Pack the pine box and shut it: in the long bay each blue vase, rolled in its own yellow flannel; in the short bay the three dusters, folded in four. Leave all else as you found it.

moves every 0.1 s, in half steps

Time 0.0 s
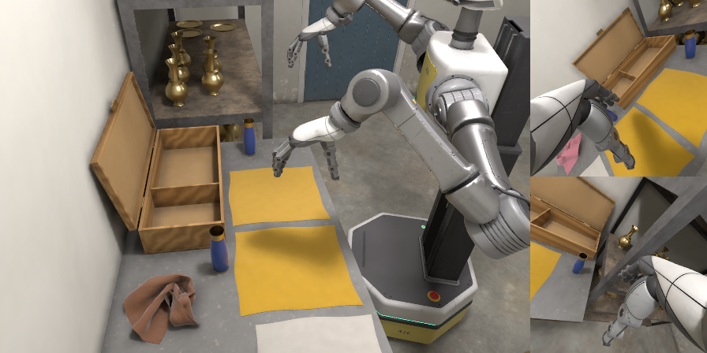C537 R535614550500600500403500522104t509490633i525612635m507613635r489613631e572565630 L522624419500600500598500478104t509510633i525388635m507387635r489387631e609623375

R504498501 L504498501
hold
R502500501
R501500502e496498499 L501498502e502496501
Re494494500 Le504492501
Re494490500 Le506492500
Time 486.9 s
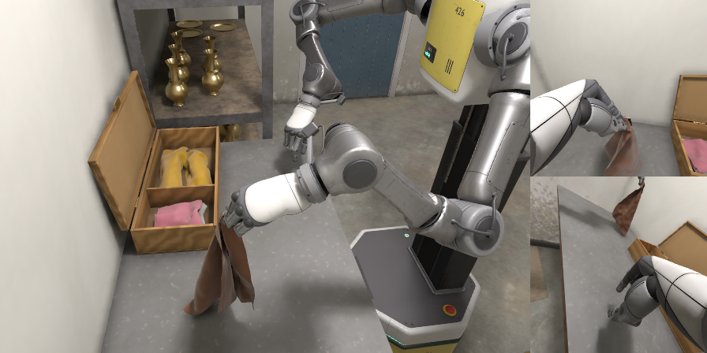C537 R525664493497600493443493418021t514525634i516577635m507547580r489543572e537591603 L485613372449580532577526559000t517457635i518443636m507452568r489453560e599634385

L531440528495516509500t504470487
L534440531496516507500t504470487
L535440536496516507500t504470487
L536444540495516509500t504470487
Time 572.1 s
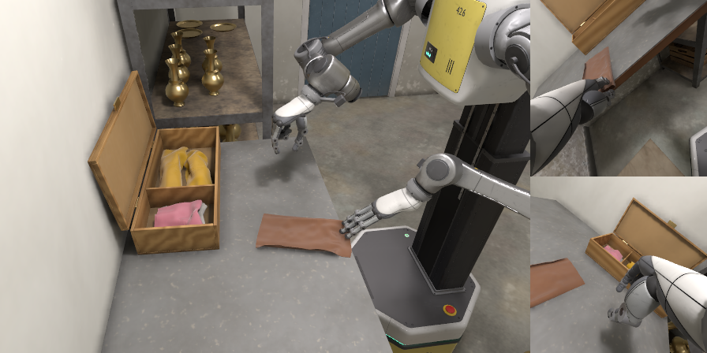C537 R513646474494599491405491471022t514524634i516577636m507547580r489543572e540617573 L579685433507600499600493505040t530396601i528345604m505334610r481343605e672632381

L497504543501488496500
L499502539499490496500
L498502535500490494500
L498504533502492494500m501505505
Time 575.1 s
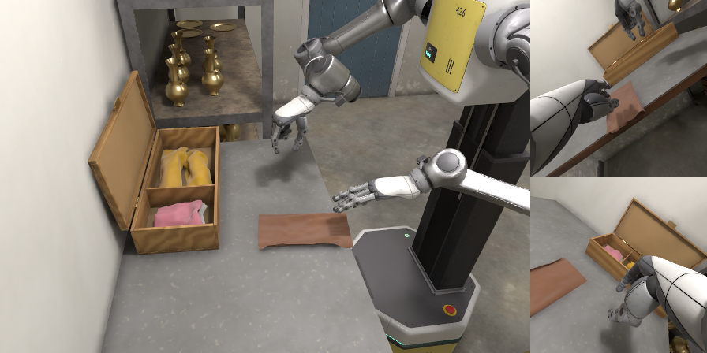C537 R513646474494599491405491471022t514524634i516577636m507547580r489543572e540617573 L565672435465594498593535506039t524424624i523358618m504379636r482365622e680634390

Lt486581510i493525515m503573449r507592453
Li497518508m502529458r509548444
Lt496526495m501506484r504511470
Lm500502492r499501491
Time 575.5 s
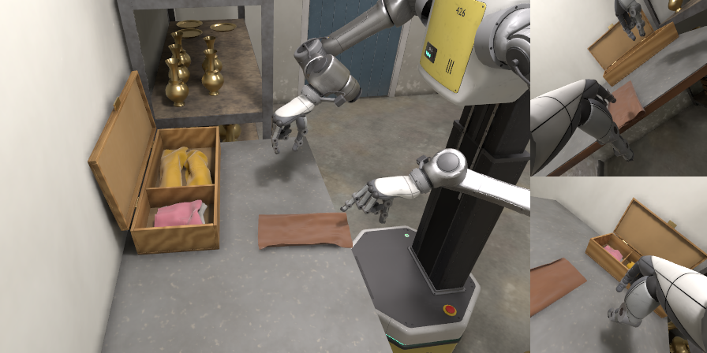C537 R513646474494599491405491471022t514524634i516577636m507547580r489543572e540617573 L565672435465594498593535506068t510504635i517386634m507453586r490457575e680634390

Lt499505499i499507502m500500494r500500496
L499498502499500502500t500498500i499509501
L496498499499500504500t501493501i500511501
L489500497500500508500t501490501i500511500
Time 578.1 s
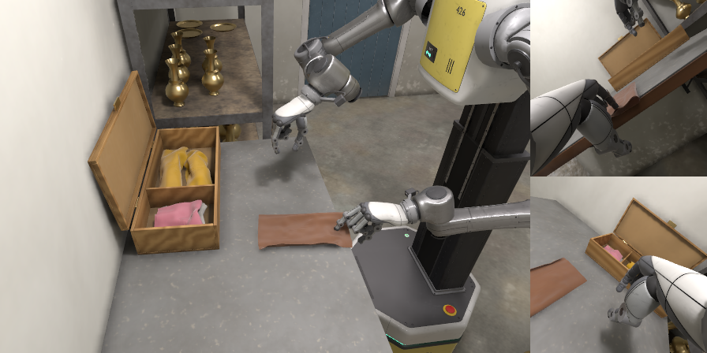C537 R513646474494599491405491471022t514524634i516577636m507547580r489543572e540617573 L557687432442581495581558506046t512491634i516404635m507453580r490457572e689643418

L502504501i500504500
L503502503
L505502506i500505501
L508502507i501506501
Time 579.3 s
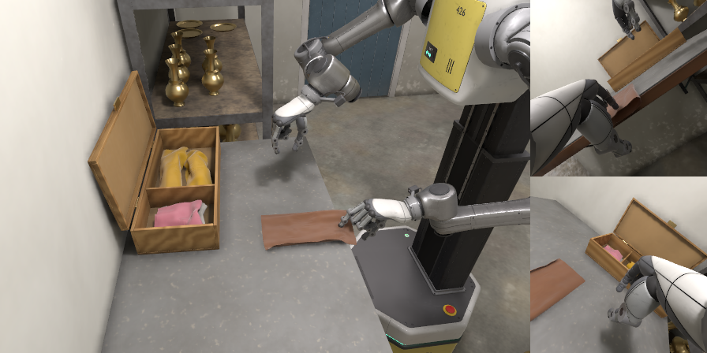C537 R513646474494599491405491471022t514524634i516577636m507547580r489543572e540617573 L560687435442581495581558506046t512491634i516406635m507453580r490457572e691642420

Li501509500
Li501509500
hold
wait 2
L502498501i500509501
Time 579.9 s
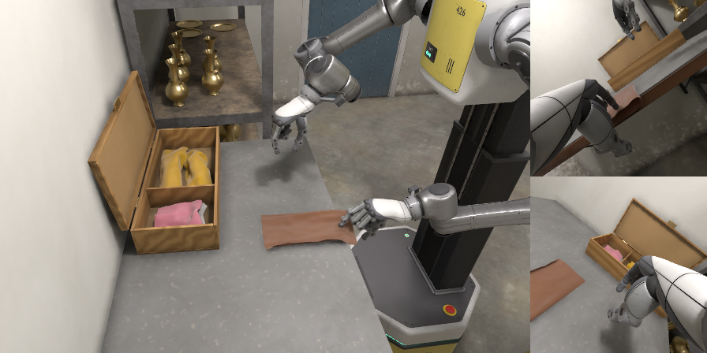C537 R513646474494599491405491471022t514524634i516577636m507547580r489543572e540617573 L560687435442581495581558506045t512491634i517407635m507453580r490457572e691642420

L503496503
L501492502
L498488501
L487490500i500503500
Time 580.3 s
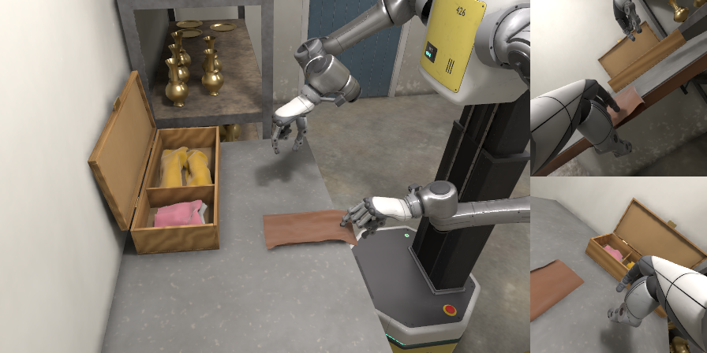C537 R513646474494599491405491471022t514524634i516577636m507547580r489543572e540617573 L559685435443582496581558506041t512491634i517414636m507453580r490457572e691642420

L477496501i500498500
L463500504501498498500i500493500
L455502503
L457502504i500495500
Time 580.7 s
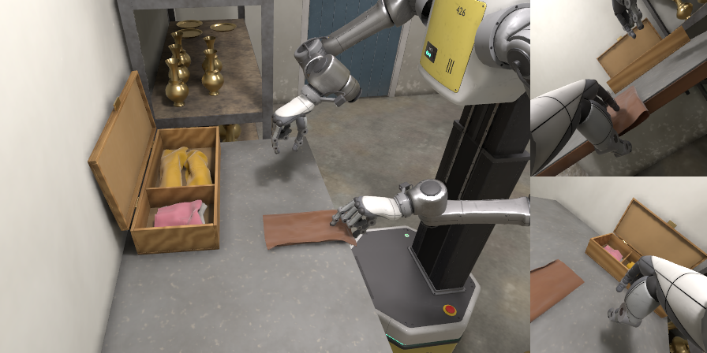C537 R513646474494599491405491471022t514524634i516577636m507547580r489543572e540617573 L552685435443582496582557507044t512491634i517410636m507453580r490457572e684646417

L465500504
L478498504
L489498503
Lt500493500i500507500m500500498r500500498
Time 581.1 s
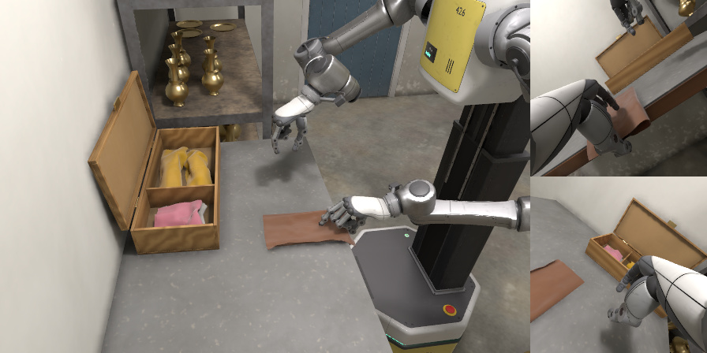C537 R513646474494599491405491471022t514524634i516577636m507547580r489543572e540617573 L546686436443582495582557507045t512491634i517408636m507453580r490457572e678648416

L499498502t501485499i501514499m500500496r500500497
Lt501481498i501518498r500500497
Lt501486498m500500497r500500497
Lt500492499i500507499m500500497r500500497
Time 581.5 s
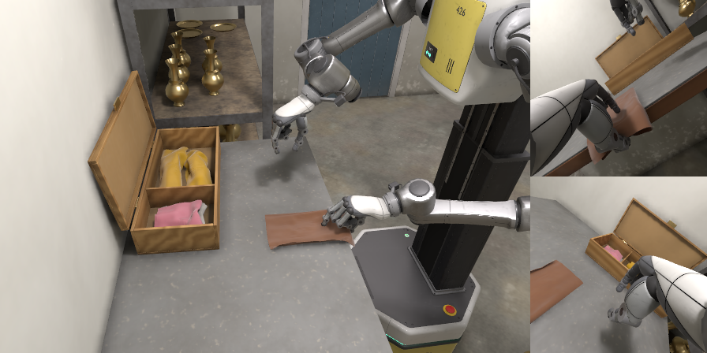C537 R514646474494599491405491471022t514524634i516577636m507547580r489543572e540617573 L546685436443582495582557507031t513482634i517418635m507453577r490457568e678648416

Lt500493500m500500497r500500497
Lt500494500i500504500m500500497r500500497
L500500500t500494500i500503500
L502496501t500499500i500499500m500500501r500500501
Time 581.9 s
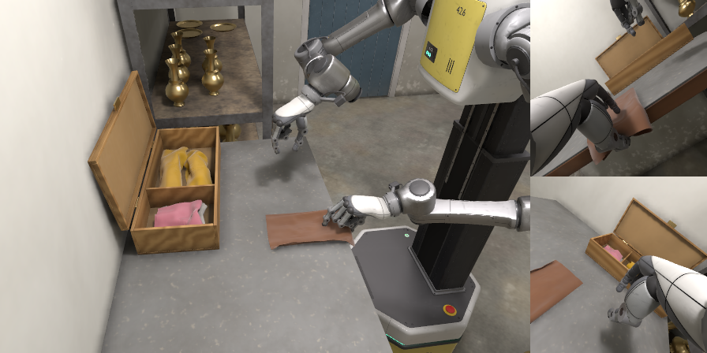C537 R513646474494599491405491471022t514524634i516577636m507547580r489543572e540617573 L546685436443582495582557507031t513482634i516418635m507453573r490457565e678648415

L502494501499498502500t499504500i500494500m500500505r500500505
L502490501t499507500i500491500m500500507r500500506
L501488502r500500505
L501488502
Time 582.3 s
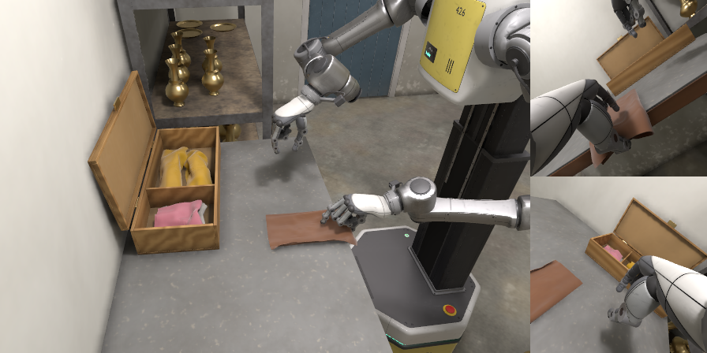C537 R513646474494599491405491471022t514524634i516577636m507547580r489543572e540617573 L546683436443582495581558508040t512488634i516410635m507453579r490457570e678648416

L502492501
hold
hold
L510494501t501498500i500501500
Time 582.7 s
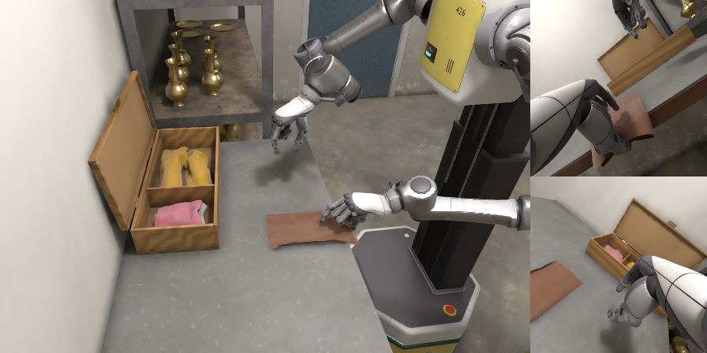C537 R513646474494599491405491471022t514524634i516577636m507547580r489543572e540617573 L546683436443582495581558508042t512489634i516409635m507453580r490457571e678648415

L518492501t501495500i500505500
L516494501
L510498501i500505500e503496490
L506498500i500505500e500496487
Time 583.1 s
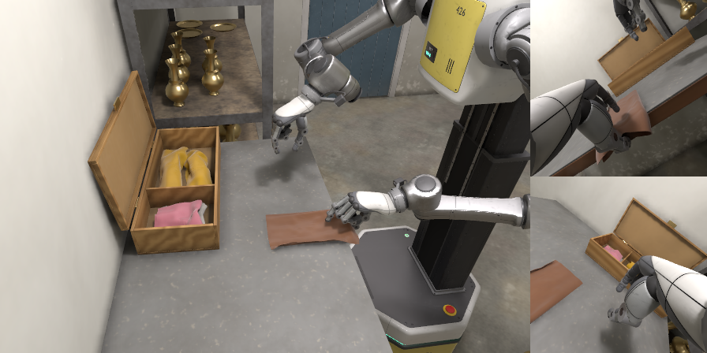C537 R513646474494599491405491471022t514524634i516577636m507547580r489543572e540617573 L549682436443582495581558508035t513484634i516414635m507453580r490457571e681646415

L506496502i500505500e500498494
L506496502t500499500i500505500e502498501
L506498502t501498500i500505500e502498501
L508498500t501497500i500504500e502498501
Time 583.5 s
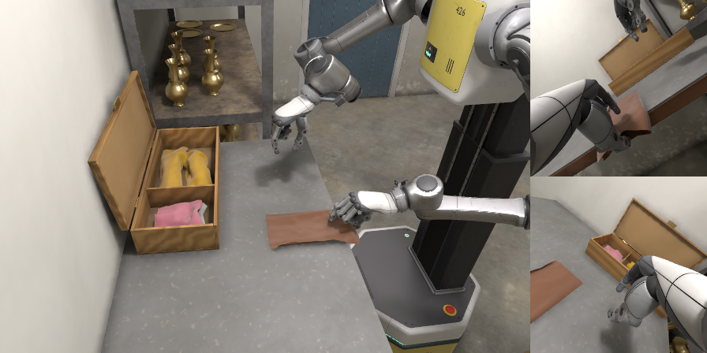C537 R513646474494599491405491471022t514524634i516577636m507547580r489543572e540617573 L550681436443582495581558508031t513484634i517419635m507453580r490457571e682646414

L508498500t501496500i500504500e504498499
L506496500t501496500i500504500e502498499
L506496502t501496500i500504500e502498501
L506498502t501495500i500504500e502500501
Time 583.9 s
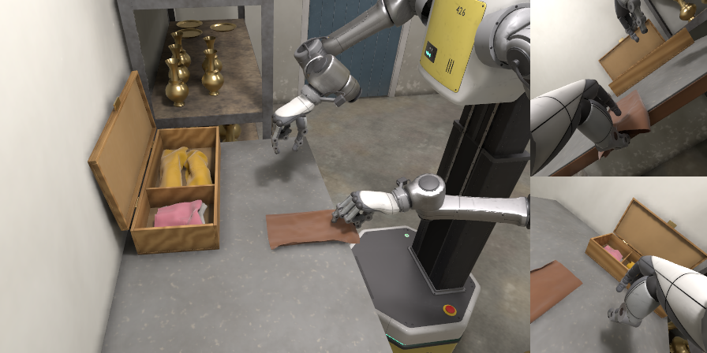C537 R513646474494599491405491471022t514524634i516577636m507547580r489543572e540617573 L551681436443582495581558508024t514479634i517425635m507453580r490457571e683645414

L506498500t501495500i500504500e502500501
L506498500t501495500i500504500e502498499
L508498500t501495500i500504500e502498499
Lt501495500i500504500e504498501
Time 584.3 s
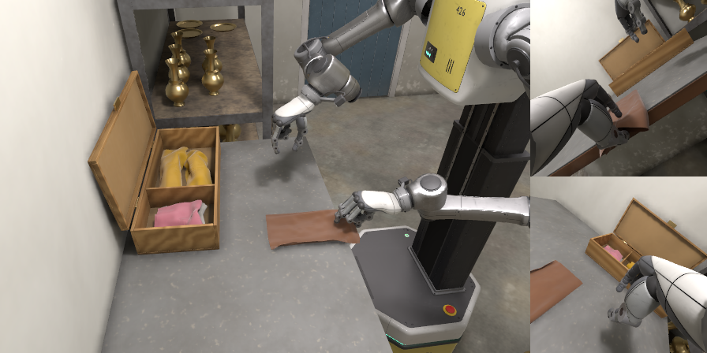C537 R513646474494599491405491471022t514524634i516577636m507547580r489543572e540617573 L552681436443582495581558508016t515473634i517429635m507453580r490457571e684645414

L506498500t501496500i500505500
L506500500t501496500i500505500
L508502502t501496500i500505500
L508504502t501496500i500505500
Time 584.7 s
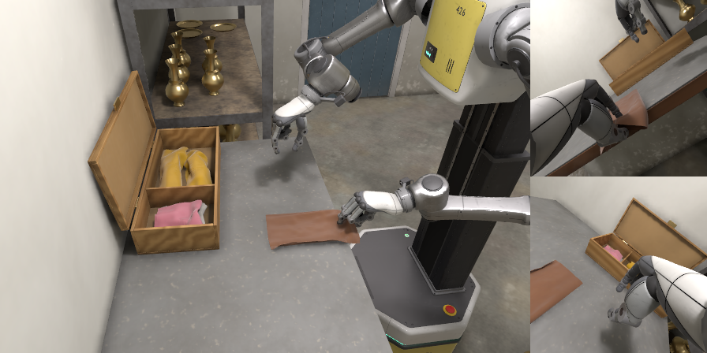C537 R513646474494599491405491471022t514524634i516577636m507547580r489543572e540617573 L553681436443582495581558508008t515468634i517435636m507453580r490457571e685644415

L506504500t501496500i500505500
Lt501496500i501505500
L504498501t501496500i501506500
Lt501496500i501506500
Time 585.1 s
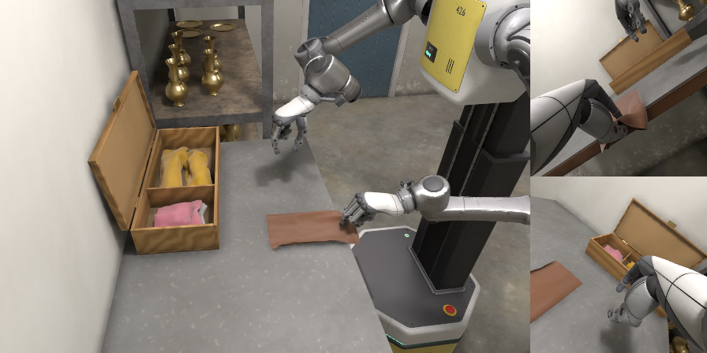C537 R513646474494599491405491471022t514524634i516577636m507547580r489543572e540617573 L554682435443582495581558508001t516463634i518440636m507453580r490457571e686644416

L501496502t501496500i501506499
L501494502t501496500i501507498
L502494501t501495500
L502494501t501494500
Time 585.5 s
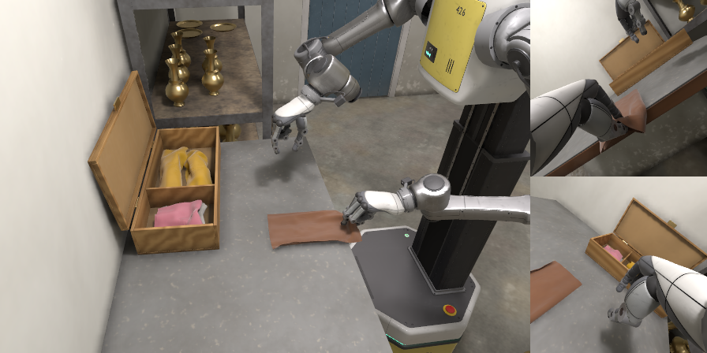C537 R513646474494599491405491471022t514524634i516577636m507547580r489543572e540617573 L554681436443582495581558508000t517461635i518444636m507453580r490457571e686644416

Lt501493499i500503499
Lt501490497i501509497m500500499r500500499
Lt502482493i503518493m500500497r500500497
Lt503476490i505525489
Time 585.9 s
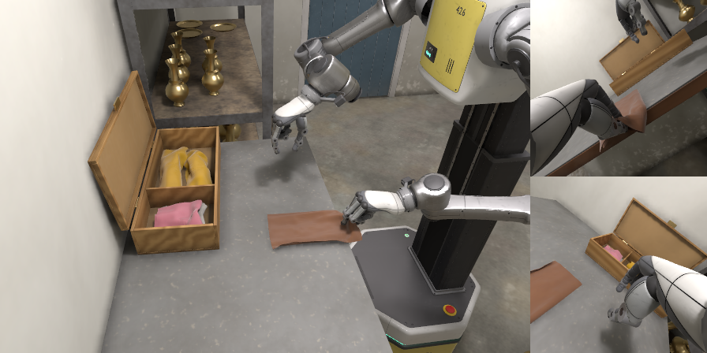C537 R513646474494599491405491471022t514524634i516577636m507547580r489543572e540617573 L554681435443582495581558508000t517460635i518443636m507453579r490457570e686644415

Lt503476490m500500497r500500497
Lt503476491m500500497r500500497
Lt503476491m500500497r500500497
Lt503476491m500500497r500500497
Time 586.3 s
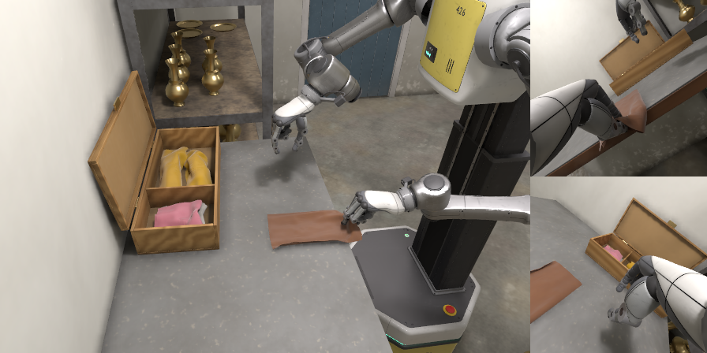C537 R513646474494599491405491471022t514524634i516577636m507547580r489543572e540617573 L554681435443582495581558508000t517460635i518444636m507453575r490457566e686644415

L504494501t503476491m500500497r500500497
L506488502499500498500t503476491m500500497r500499497
L510478501t503476491m500500497r500499497
L516470503501502498500t503476491m500500497
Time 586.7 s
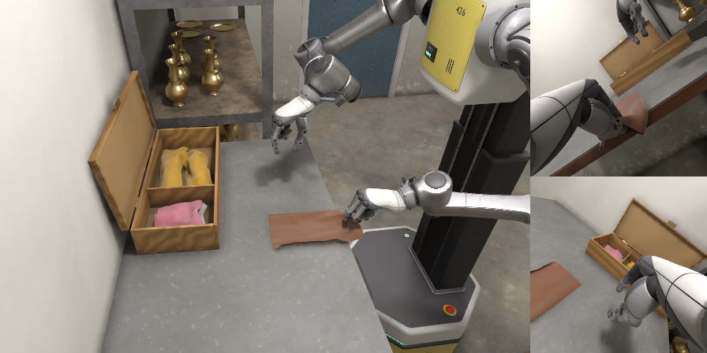C537 R513646474494599491405491471022t514524634i516577636m507547580r489543572e540617573 L555678435444582494582557507000t517460635i518444636m507453571r490456563e686643413

L526468504501502496500t503476491m500500497r499499498
L532468504500500494500t503476491m500499498
L538472505500500492500t503476491m500499498r500498499
L536472505501500490500t503476491r500498499
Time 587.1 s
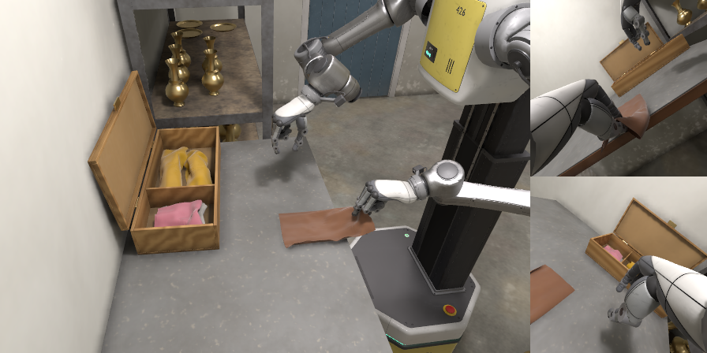C537 R513646474494599491405491471022t514524634i516577636m507547580r489543572e540617573 L562672436447585495585553507000t517460635i518444636m507452568r489455561e690638407

L514468502500498485500t503476491
L490466499501498482500t503476491
L471466498501500477500t503476491
L463468499501500475500t503476491e395522441
